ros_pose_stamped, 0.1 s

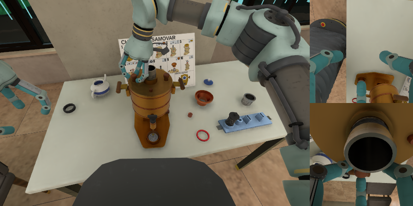R 534 70 254, 0 26 -97, -95 31 8, 28, tips 0 -22 146, 20 10 146, -19 10 147. L 314 309 309, 0 0 -100, 70 72 0, 68, tips 0 42 146, 36 -21 146, -36 -21 147. Base. Camera 105 1 571, 67 -1 -74, -2 -100 0
right_pose: {position: {x: 0.5342, y: 0.0696, z: 0.2543}, orientation: {x: -0.578, y: 0.806, z: 0.104, w: 0.076}}
right_gripper: {position: 0.0281}
right_thumb: {thumb_x: 0.0000, thumb_y: -0.0219, thumb_z: 0.1464}
right_index: {index_x: 0.0197, index_y: 0.0105, index_z: 0.1464}
right_middle: {middle_x: -0.0193, middle_y: 0.0104, middle_z: 0.1465}
left_pose: {position: {x: 0.3143, y: 0.3087, z: 0.3092}, orientation: {x: 0.377, y: 0.926, z: 0.000, w: 0.001}}
left_gripper: {position: 0.0676}
left_thumb: {thumb_x: 0.0000, thumb_y: 0.0416, thumb_z: 0.1460}
left_index: {index_x: 0.0363, index_y: -0.0211, index_z: 0.1462}
left_middle: {middle_x: -0.0362, middle_y: -0.0208, middle_z: 0.1465}
base: {forward: 0.0000, left: 0.0000, turn_left: 0.000}

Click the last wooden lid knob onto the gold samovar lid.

right_pose: {position: {x: 0.5345, y: 0.0697, z: 0.2642}, orientation: {x: -0.578, y: 0.806, z: 0.104, w: 0.076}}
right_gripper: {position: 0.0294}
right_thumb: {thumb_x: 0.0000, thumb_y: -0.0220, thumb_z: 0.1464}
right_index: {index_x: 0.0200, index_y: 0.0107, index_z: 0.1464}
right_middle: {middle_x: -0.0196, middle_y: 0.0108, middle_z: 0.1465}
left_pose: {position: {x: 0.3143, y: 0.3088, z: 0.3092}, orientation: {x: 0.377, y: 0.926, z: 0.001, w: 0.001}}
left_gripper: {position: 0.0682}
left_thumb: {thumb_x: 0.0000, thumb_y: 0.0414, thumb_z: 0.1460}
left_index: {index_x: 0.0367, index_y: -0.0212, index_z: 0.1463}
left_middle: {middle_x: -0.0368, middle_y: -0.0209, middle_z: 0.1466}
base: {forward: 0.0001, left: 0.0002, turn_left: -0.001}
